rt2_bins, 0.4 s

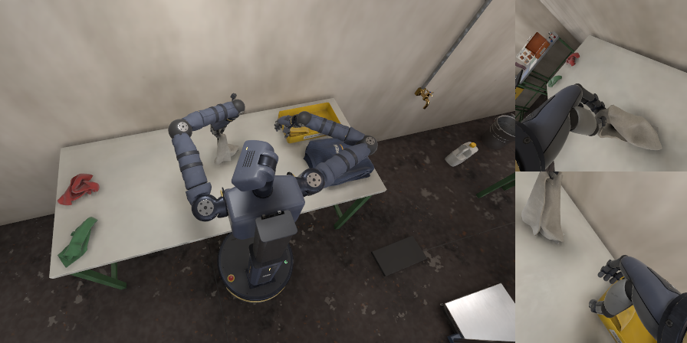R 469 -252 1004, 0 0 -100, 90 43 0, 49, tips 15 15 124, 21 79 125, 4 79 125, -13 79 121, -28 82 109. L 542 76 1023, -1 -4 -100, -22 -97 5, 2, tips 12 -41 123, 21 -57 125, 4 -59 126, -13 -53 122, -28 -55 109. Base. Camera -368 184 2170, 47 -18 -87, -28 -96 5

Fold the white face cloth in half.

0 128 128 128 128 128 128 124 128 128 128 128 128 128 128 128 128 128 128 128 128 128 128 114 149 103 123 129 127 253 128 128 128 128 128 128 128 128 128 128 128 128 128 128 128 128 128 128
